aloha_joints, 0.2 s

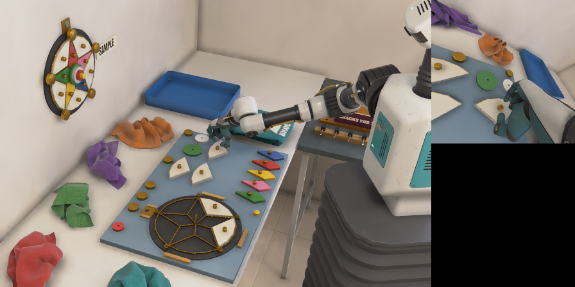R joints -15 54 83 20 -51 66, 347 -634 859, 0 1 -100, 58 -81 -1, 15, tips 17 26 106, 17 68 108, 6 43 74, -10 40 66, -21 39 60. Torso joints 439. Base. Camera 621 958 1938, -14 -82 -55, -99 13 5
[-0.254, 0.945, 1.452, 0.355, -0.890, 1.160, 0.16, 0.017, 0.026, 0.106, 0.017, 0.068, 0.108, 0.006, 0.043, 0.074, -0.010, 0.040, 0.066, -0.021, 0.039, 0.060, 0.439, 0.000, 0.000, 0.000]

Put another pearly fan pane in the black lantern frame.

[-0.187, 0.901, 1.350, 0.334, -0.875, 1.122, 0.16, 0.017, 0.026, 0.106, 0.017, 0.068, 0.108, 0.006, 0.043, 0.074, -0.010, 0.040, 0.066, -0.021, 0.039, 0.059, 0.439, 0.000, 0.000, 0.000]
